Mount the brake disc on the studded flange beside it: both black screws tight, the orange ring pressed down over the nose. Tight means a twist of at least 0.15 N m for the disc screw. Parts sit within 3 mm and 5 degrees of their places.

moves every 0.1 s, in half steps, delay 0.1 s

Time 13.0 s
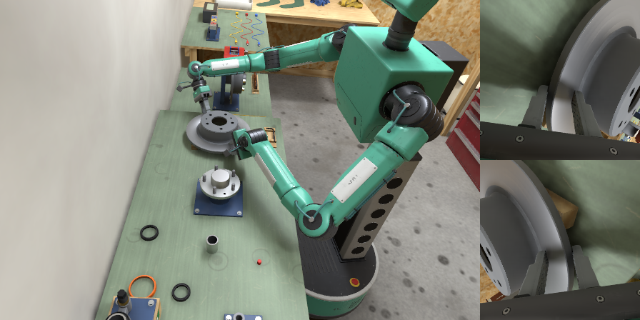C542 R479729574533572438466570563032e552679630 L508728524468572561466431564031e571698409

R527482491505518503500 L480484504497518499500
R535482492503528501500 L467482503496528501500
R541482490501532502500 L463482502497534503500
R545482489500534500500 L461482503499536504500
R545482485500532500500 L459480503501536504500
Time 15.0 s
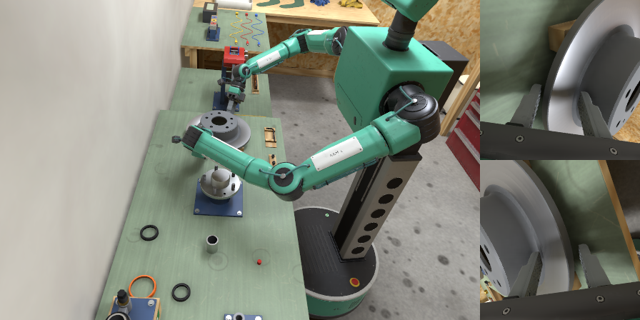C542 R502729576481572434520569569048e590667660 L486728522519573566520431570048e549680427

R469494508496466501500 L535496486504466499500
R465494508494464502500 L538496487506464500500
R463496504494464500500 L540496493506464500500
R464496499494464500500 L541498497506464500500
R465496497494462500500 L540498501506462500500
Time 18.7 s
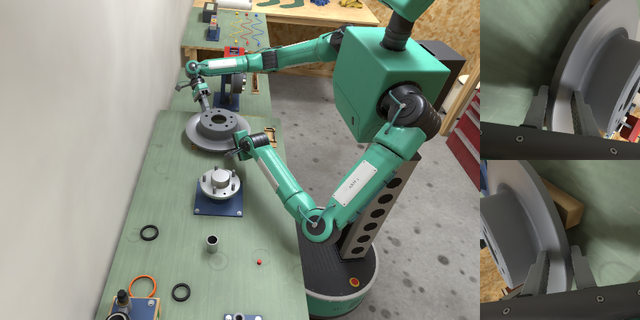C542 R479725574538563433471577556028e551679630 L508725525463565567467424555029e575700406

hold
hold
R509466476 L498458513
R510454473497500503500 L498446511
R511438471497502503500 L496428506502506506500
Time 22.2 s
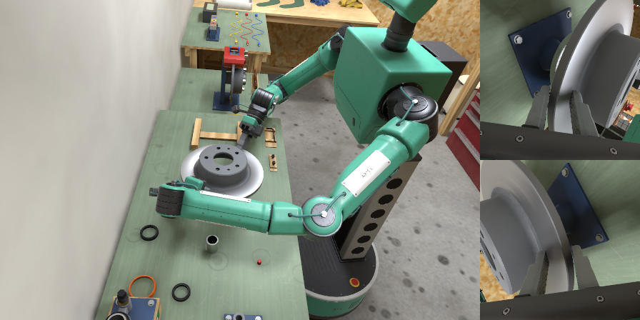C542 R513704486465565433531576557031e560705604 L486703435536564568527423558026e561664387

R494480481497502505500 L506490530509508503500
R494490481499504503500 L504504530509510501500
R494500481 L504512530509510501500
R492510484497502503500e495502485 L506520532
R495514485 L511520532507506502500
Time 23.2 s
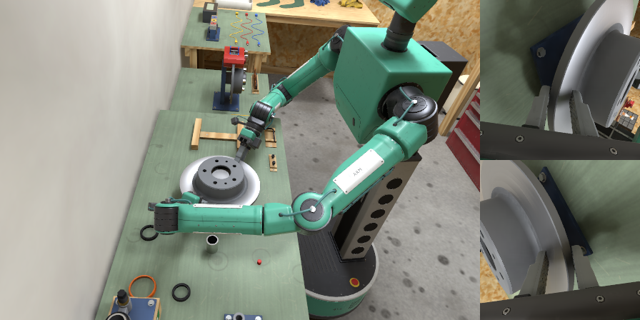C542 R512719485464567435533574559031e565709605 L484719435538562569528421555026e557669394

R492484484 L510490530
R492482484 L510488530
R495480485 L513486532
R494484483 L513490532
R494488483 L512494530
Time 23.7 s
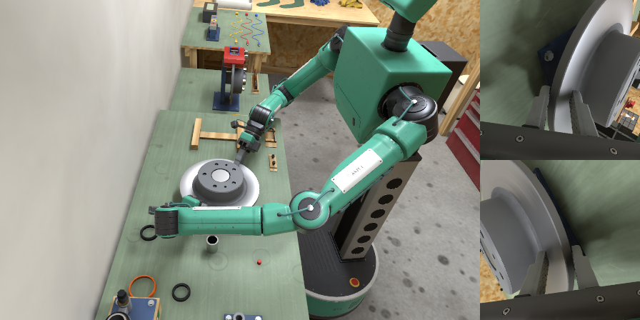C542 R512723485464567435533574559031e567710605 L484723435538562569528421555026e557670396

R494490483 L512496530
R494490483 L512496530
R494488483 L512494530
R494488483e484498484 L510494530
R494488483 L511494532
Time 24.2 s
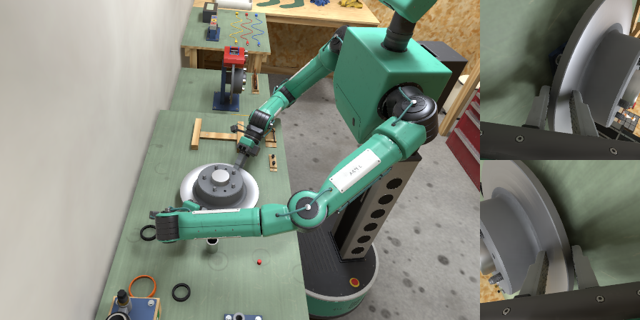C542 R512728485464567435533574558031e569711605 L484728435538562569528421555026e556671398

R495486485 L510492528
R499492490498500501500 L510496516501502502500
R501496497501500497500 L505498503497500499500
R504496499 L506500500
R504498499505500496500
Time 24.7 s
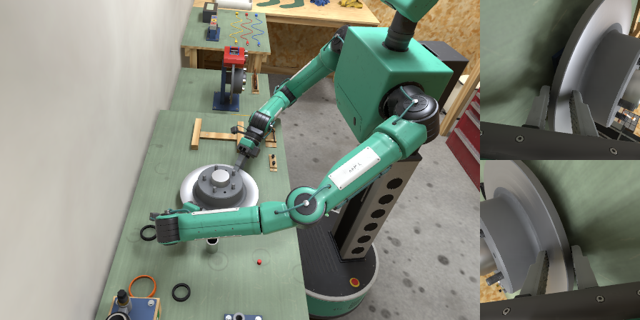C542 R512729485463565434532576556030e570711606 L484729435538561570527420554026e554671401

hold
R501498497
R501498497507500496512 L504500501494500502515
hold
hold
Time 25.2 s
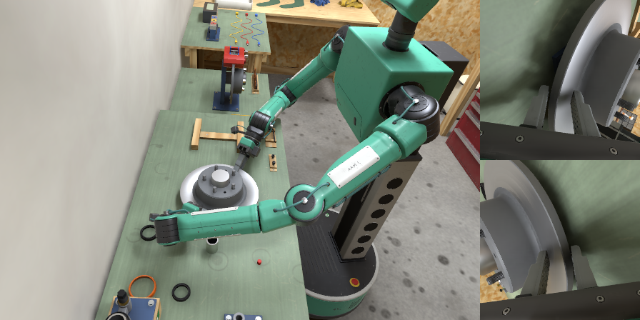C542 R513729485463566434533575557041e569711605 L484729435538561569527421555041e554671401

R502498499504500499500
R503496501
R504492507 L499492498500500500500
R508484512 L497486492
R512470517501498502500 L496476487
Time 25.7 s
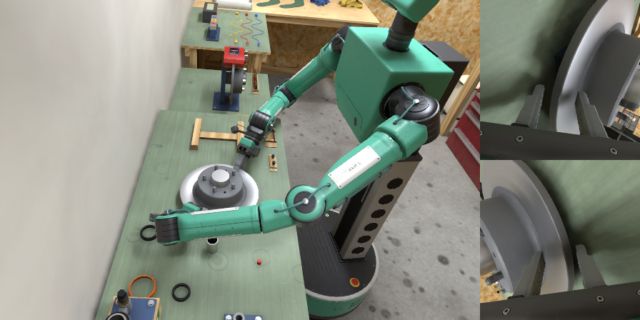C542 R513727486464567436533574558041e568710605 L484728433538562569527421555041e553670401

R516458522503494503485 L494466481498500501500
R518454523514486510500 L491458473494498500500
R522456522523474520500 L488454466485492501500
R525466519537454528500e433442520 L490458457473486503500
R530476515548438535500e418430513 L491462448463480504500
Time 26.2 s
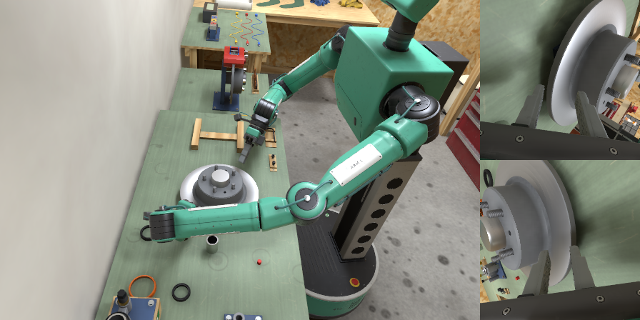C542 R518718492467573440510566575026e560702611 L480719425534569564524428565041e554664395

R530486513553426539500e415426503 L490474440455472505500
R532494513555418538500e420426495 L488482434449466507500
R532494514555414536500e425424490 L487482430449462511500
R535494516553410533500 L486482429449460513500
R535494516551406525500 L486484429453458516500
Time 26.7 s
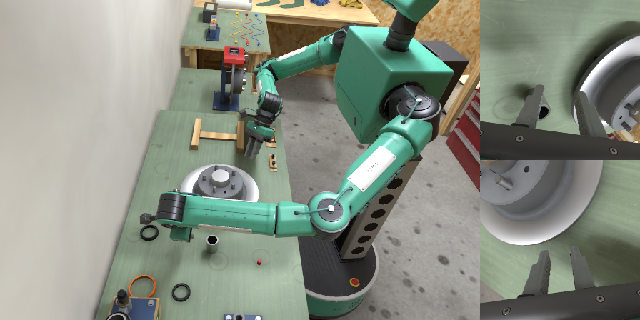C542 R526716495477588459433516573026e540683610 L477714407512593534503465594041e564656380

R534494514548404522500 L486482429454456520500
R534494514544402517500 L486480429455456524500
R535494516542400513500 L486476427456456525500
R533492516539398508500 L486476427459454529500
R535492516535396503500 L488478428462456532500
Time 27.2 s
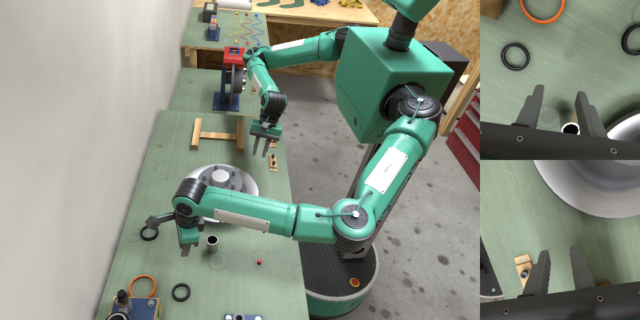C542 R535715499490598481401488491026e526666602 L472710388484599494467501594041e573650370

R535496516532396500500 L488476428465458535500
R537500515527396499500 L487474430466458537500
R541506516520394497500 L489472430467458541500
R544514517514394497500 L489472430469460544500
R541518516508404497500 L492472437474468541500
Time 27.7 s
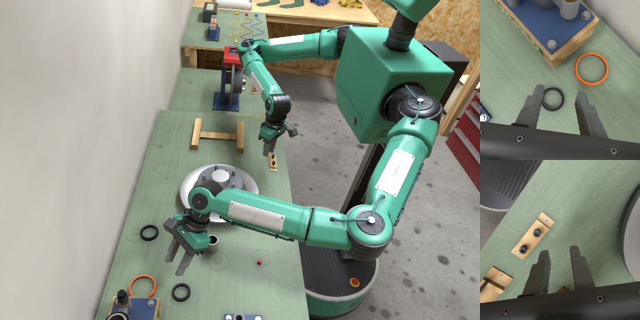C542 R544716503499600499452498412026e521655594 L469704368461581455432508573041e579649365

R538518513504416499500 L492476450477474537500
R528514509502440499500 L495480461484480529500
R519510506500462500500 L498488475489488518500
R512504504500480500500 L499492490494494508500
R505500503
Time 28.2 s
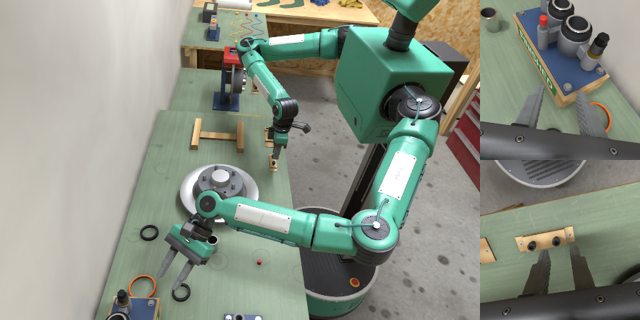C542 R551720505500600500501500400026e520654592 L467700359453565440421500561041e582651364

hold
hold
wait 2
R501500504 L503496503
R502500506 L502496506
L502496506
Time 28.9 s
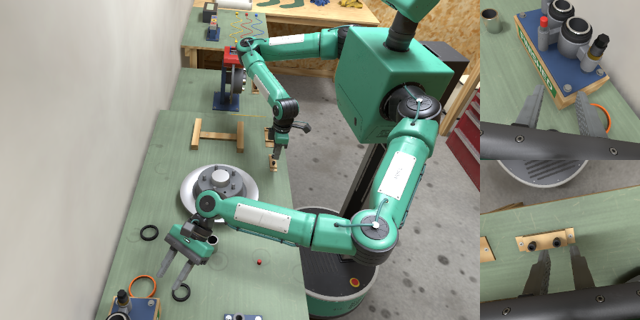C542 R551720505500600500501500400026e520654593 L467700359453565439421500561041e581651364

hold
hold
hold
R501508504
R499518504
R500530506
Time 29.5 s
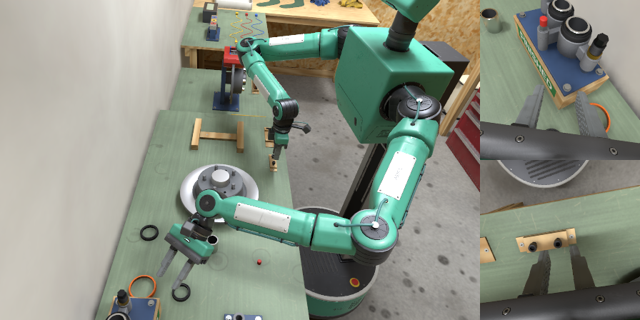C542 R550722506500600500501500400026e520655593 L467700360453565439421500561041e581651364

R500536506
R500532506
R501526504
R503518501
R501512502
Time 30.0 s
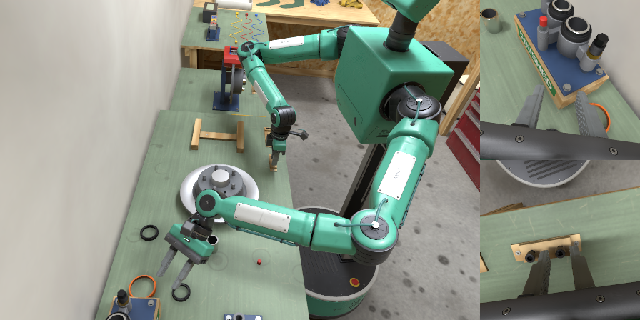C542 R550730507500600500501500400026e522659594 L467700360453565439421500561041e581651364

R501506502
hold
hold
R503498501500500500474
hold
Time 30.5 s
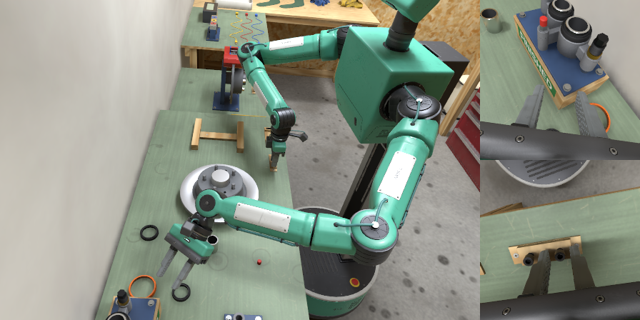C542 R550731507500600500501500400015e522660594 L467700360453565439421500561041e581651364

hold
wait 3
R501490502
R501480502
R497460497498492501500
R492440488498484501500
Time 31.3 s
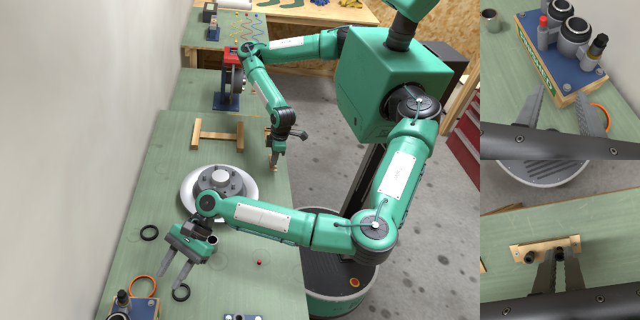C542 R550728506500600500501500400011e521657594 L467700360453565439421500561041e581651364

R480424473500472500500
R466420456502464499500
R450430439502458499500
R438440424500456500500
R433448415498454501500
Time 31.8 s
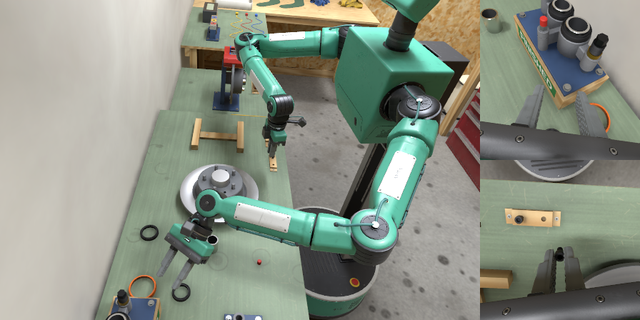C542 R541710495500600501531501405011e516644582 L467700360453565439421500561041e581651364

R430452412498454501500
R428458410498454501500
R429468410499454503500
R429482410499456503500
R428494412501456502500
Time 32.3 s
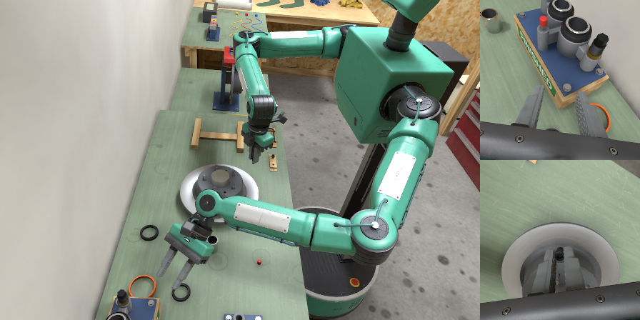C542 R522700470500600500568500426011e515636561 L467700360453565439421500561041e581651364

R429502416500458500500
R433506419499460503500
R446516434499468503500
R458524451499476503500 L503496503
R477528474
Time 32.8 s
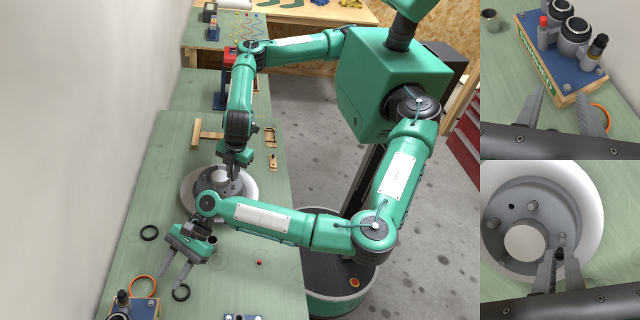C542 R505702449501600501588500453011e520637540 L467700360453565440421500561041e581651364

R491524492499496503500
R499514503
hold
hold
R503498501
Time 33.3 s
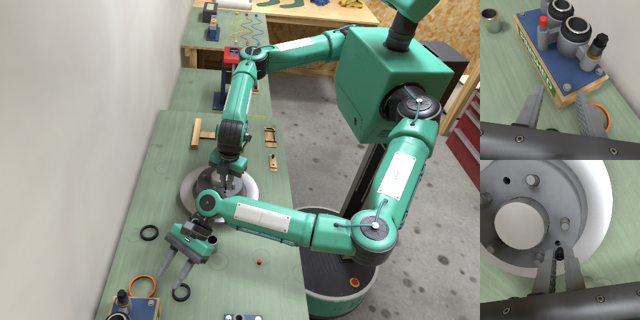C542 R503706446500600500590500457011e521639538 L467700360453565439421500561041e581651364

hold
R499500504
R496502508
R496504508
R499504504
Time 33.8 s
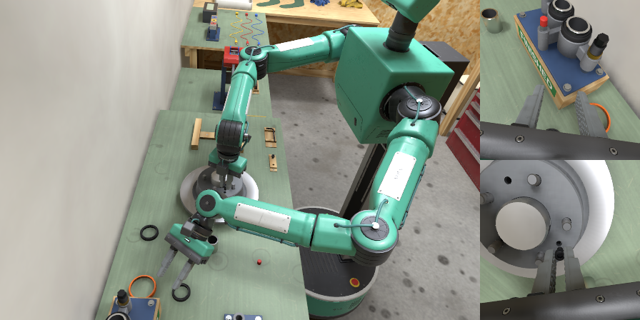C542 R502707447500600500590500457011e520640538 L467700360453565439421500561041e581651364

R501506502
R503508501
R503510503
R503508503
R501508504
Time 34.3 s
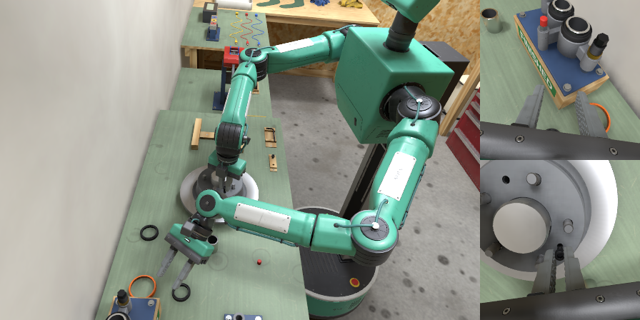C542 R502709447500600500590500457011e521641538 L467700360453565439421500561041e581651364

R501508504
R503510501
R501510502
R501506502
R501504504
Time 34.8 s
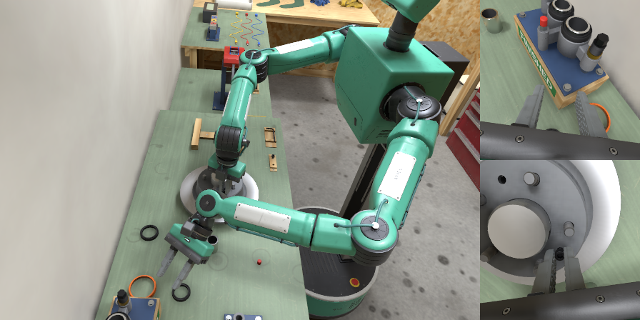C542 R502712447500600500590500457011e521642538 L467700360453565439421500561041e581651364

R503504501
R501504502
R501506502
hold
R501498502
hold
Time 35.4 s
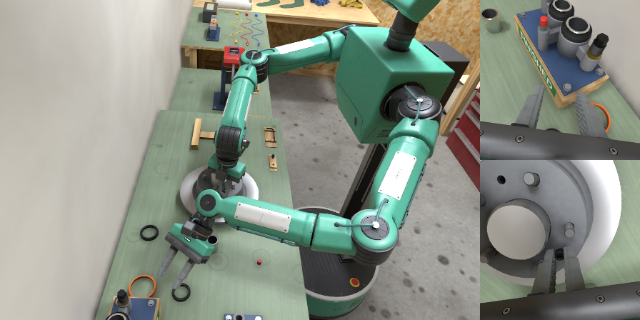C542 R502712447500600500590500457011e521643537 L467700360453565439421500561041e581651364

hold
hold
hold
hold
R501500502500548500500
R501502502500598500500
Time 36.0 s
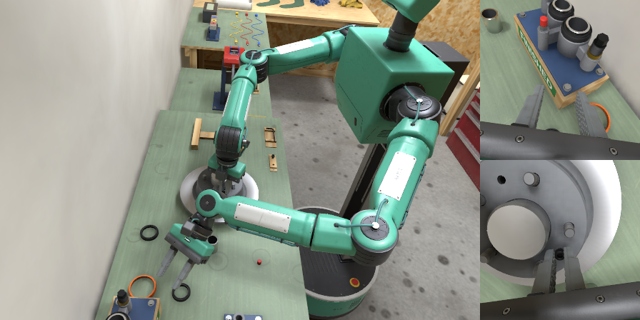C542 R502712447500600500584500446011e521643537 L467700360453565439421500561041e581651364

R501502502498622501500
R502502499498622501500
R502502499498622501500
R502502499497624499500
R502502499497624499500
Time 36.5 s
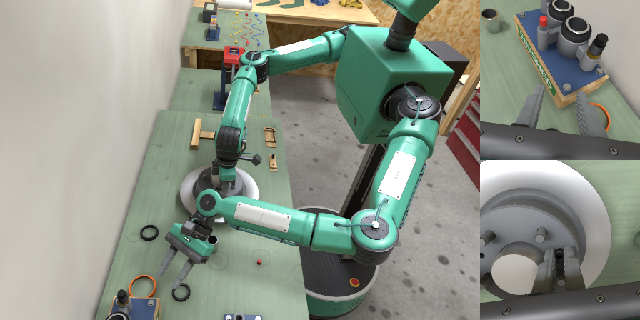C542 R502712447500600501488501401011e521644537 L467700360453564439421500561041e581651364

R502502499498622501500
R501502497498624501500
R501502497498624501500e505518496
R501502497498624501500
R501502497496622501500
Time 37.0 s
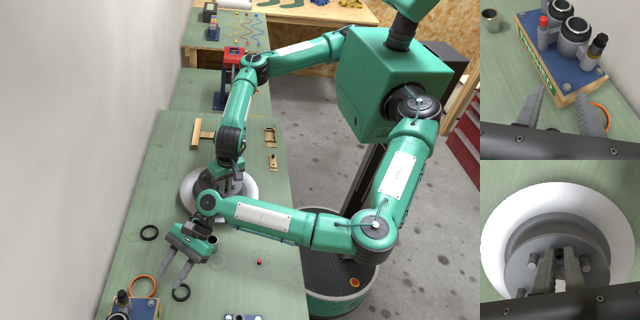C542 R502712447500600501406501467011e522647538 L467700360453565439421500561041e581651364

R499502496496622501500
R499502496498624501500
R499502496498624501500
R499502496499624503500
R497502497499622503500
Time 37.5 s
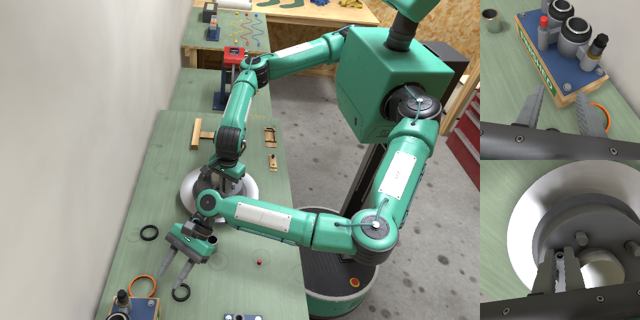C542 R502712447501600501428500570011e522649538 L467700360453564439421500561041e581651364

R497502497497624503500e507524496
R497502497497624503500
R497502499498624501500
R496502499498624501500
R496502499499624503500
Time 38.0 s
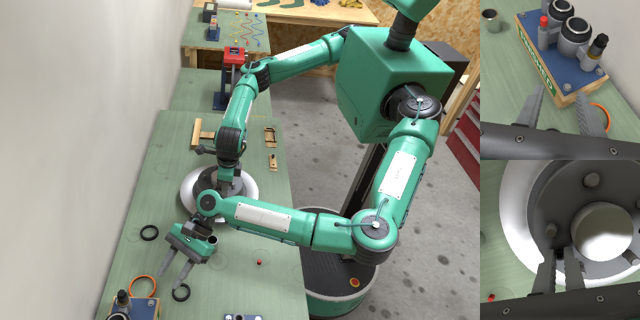C542 R502712447501600501532499595011e524653538 L467700360453565439421500561041e581651364

R496502499499624503500
R496502501499608503510
R496502501498524501507
R498502501498434501500
R501498502499388503500
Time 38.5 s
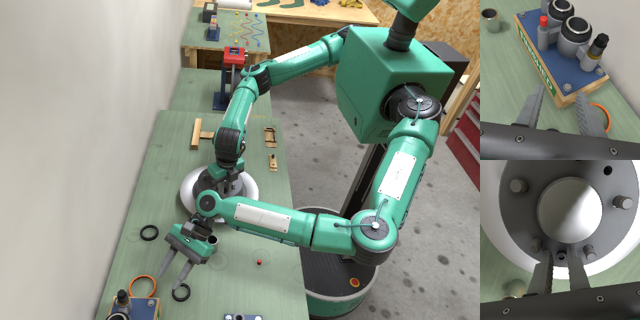C542 R502713446501600500568499573019e524655537 L467700360453565440421500561041e581651364

R503496503499378503500
R501496504500378500500
R503496501500378500500
R503498501501378502500
R503498501501378502500
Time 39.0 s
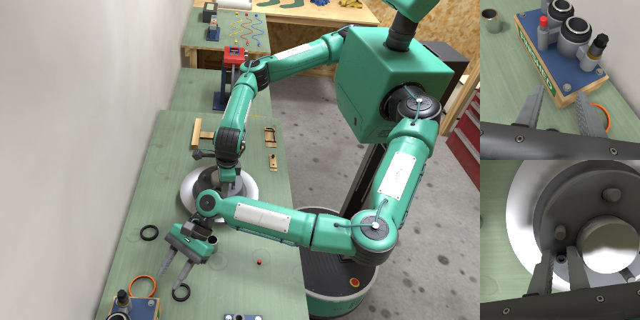C542 R502713446500600500464500593018e523650538 L467700360453565439421500561041e581651364

R503496503500378500500
R501496504500378500500
R501498504500378500500
R503498501500378500500
R503498501500378500500
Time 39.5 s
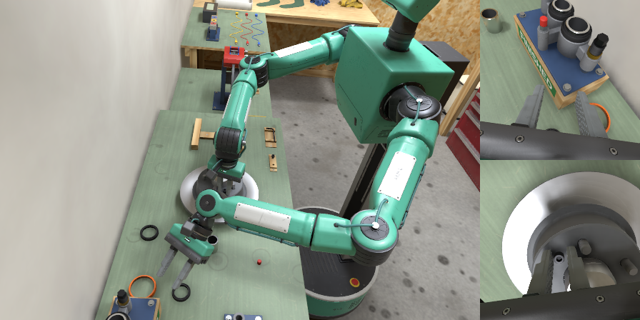C542 R502713447500600500400500508018e522647538 L467700360453565439421500561041e581651364

R503498501500378500500
R501498504500378500500e501498497
R503498503500380500500
R503498503500378500500
R503496501500378500500
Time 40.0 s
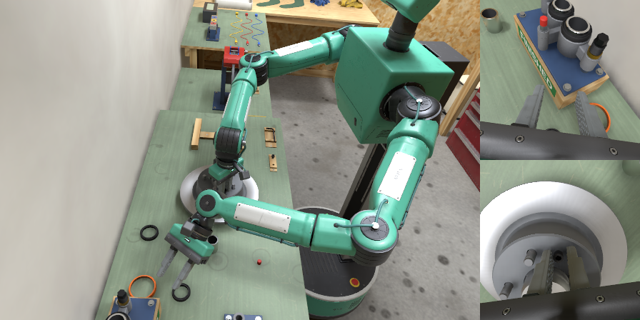C542 R502713447500600500448500415018e522645538 L467700360453565439421500561041e581651364

R501496502500376500500
R501498502500378500500
R503498501501378502500
R503498503501378502500
R503498503500378500500
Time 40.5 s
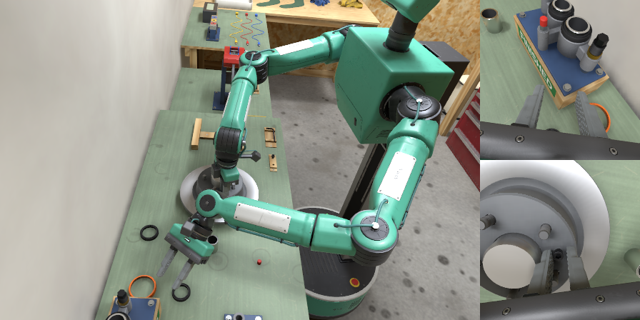C542 R502713446500600500555500416018e521643537 L467700360453565439421500561041e581651364

R501498504500386500500
R501498502500428500500
R503498501500474500500
hold
hold
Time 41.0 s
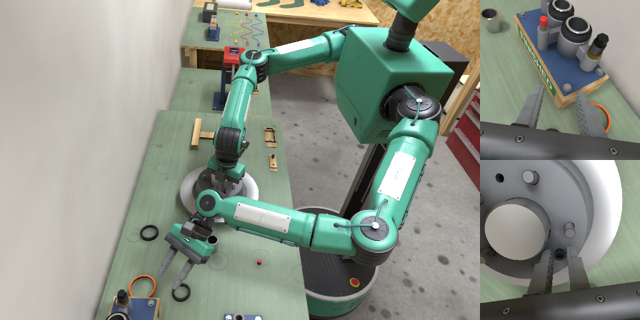C542 R502713446500600500590500457018e521642537 L467700360453565439421500561041e581651364

R501496504500550500482
R501498504500600500500
R503498503500620500500e504514494
R503498503498622501500
R504498501498622501500
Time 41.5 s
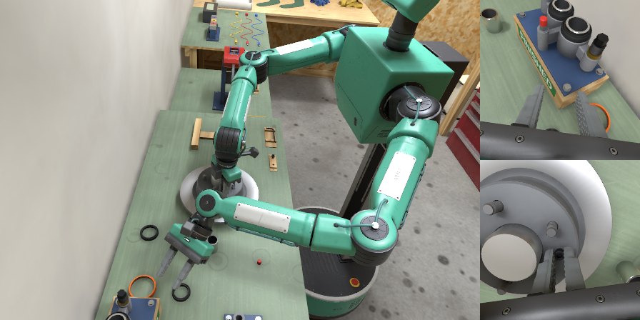C542 R501713447500600500532500405012e521644538 L467700360453565439421500561041e581651364

R504498501499620498500
R504498499497622499500
R504498499497622499500
R503498497498622501500
R503498497498622501500
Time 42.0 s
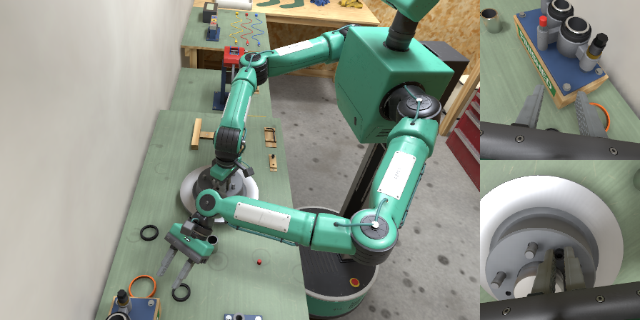C542 R501713447500600501429501429012e522645538 L467700360453565439421500561041e581651364

R503498495498622501500
R503498495496622501500
R500498494496622501500e506520498
R500498494496622501500
R498498494496622501500
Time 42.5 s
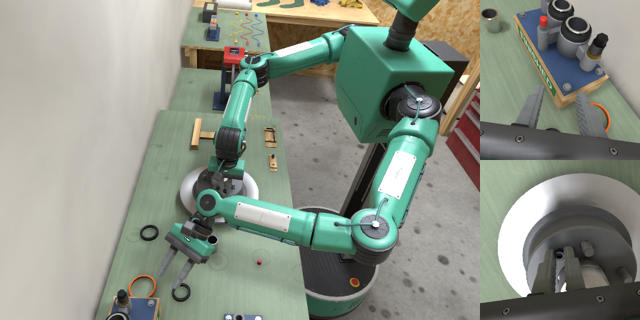C542 R502713448501600501406500533012e522649538 L467700360453564439421500561041e581651364

R498498494496620501500
R496498495497622503500
R496498495497622503500
R494498496497622503500
R495498497499622503500
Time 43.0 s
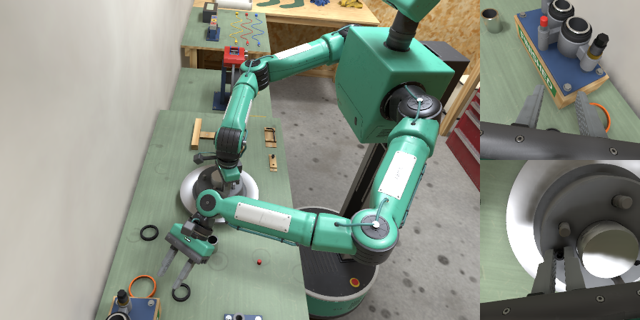C542 R503713447501600501488499599012e523652538 L467700360453565439421500561041e581651364

R493498498499622503500
R494498500499622503500
R494498500499622503500
R494498502499606503510e507520496
R495498504499524503506
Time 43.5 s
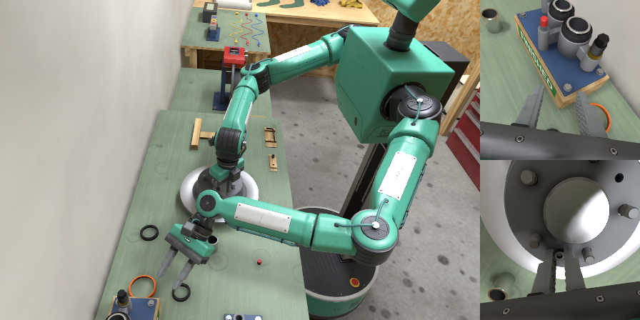C542 R502713446500600500582500558018e524656538 L467700360453565439421500561041e581651364

R497498503501434502500
R503498501501386502500
R503496501501376502500
R501498504500378500500
R501498502500380500500
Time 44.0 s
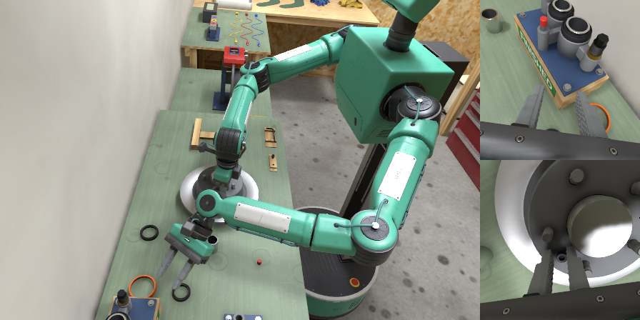C542 R502713446500600500508500600018e523652538 L467700360453565439421500561041e581651364

R501498504500378500500
R503496501498376501500
R503498501498378501500
R503498503500378500500
R503498503501380502500
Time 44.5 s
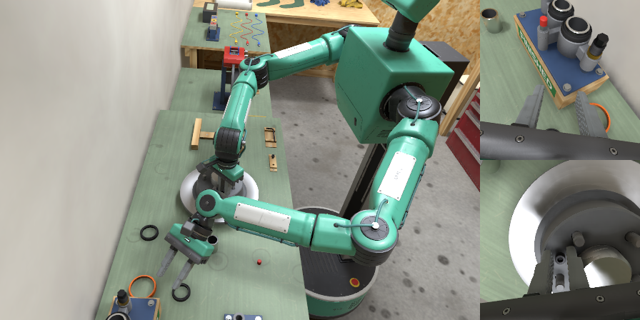C542 R502713447500600500414500550018e522648538 L467700360453565439421500561041e581651364

R503496501501380502500
R503496501500378500500
R501498502500376500500
R501498504500378500500
R503498503500380500500
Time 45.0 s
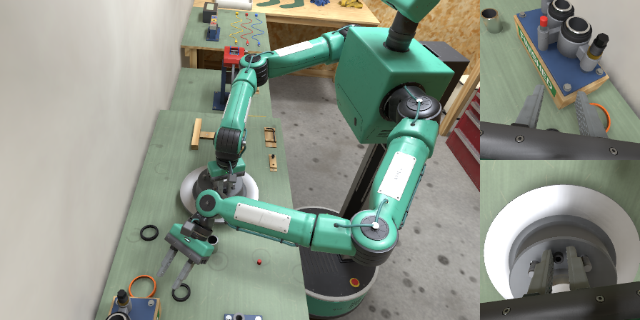C542 R502713446500600500416500445018e522645538 L467700360453565439421500561041e581651364

R501498504500378500500
R501498502501376502500
R503496501501378502500
R504496501500378500500
R503498503500378500500e502504493
